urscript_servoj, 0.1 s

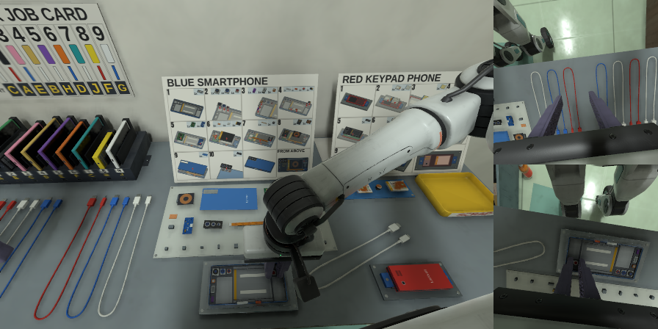R joints 91 35 -114 132 -106 72 -68, 287 -119 23, 0 0 -100, 21 98 0, 13. L joints 118 73 -114 113 98 -90 26, 397 365 165, 0 0 -100, 20 98 0, 60. Torso joints 360. Base. Camera 147 -21 526, 66 -18 -73, -26 -97 0
servoj([1.5864, 0.6091, -1.9869, 2.3066, -1.8450, 1.2614, -1.1875]) # right
rq_move(229) # right
servoj([2.0615, 1.2794, -1.9964, 1.9686, 1.7162, -1.5628, 0.4600]) # left
rq_move(136) # left
set_torso([0.360])
set_base([0.000, 0.000, 0.0000])

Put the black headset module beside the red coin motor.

servoj([1.5947, 0.6114, -1.9798, 2.3119, -1.8329, 1.2666, -1.1883]) # right
